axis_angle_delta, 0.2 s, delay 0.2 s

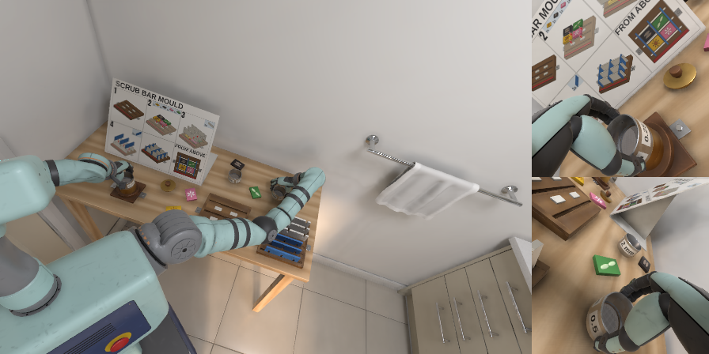R 125 -737 30, 0 0 -100, 94 34 0, 52, tips 13 6 105, 18 71 106, 3 71 105. L 450 -241 72, 0 0 -100, -68 74 0, 51, tips 13 -8 105, 17 -72 105, 3 -72 105. Base. Camera -186 -141 893, 36 -53 -77, -62 -75 23

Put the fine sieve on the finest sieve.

right position: 0.0 0.0 0.0; gripper: 3.6; thumb: 0.1 1.9 -0.2; index: -0.1 -1.3 -0.1; middle: 0.0 -0.8 -0.1
left position: 0.0 0.0 0.0; gripper: 4.0; thumb: -0.1 -0.4 0.0; index: 0.0 0.3 0.0; middle: 0.0 0.2 0.0
base: 0.0 0.0 0.0
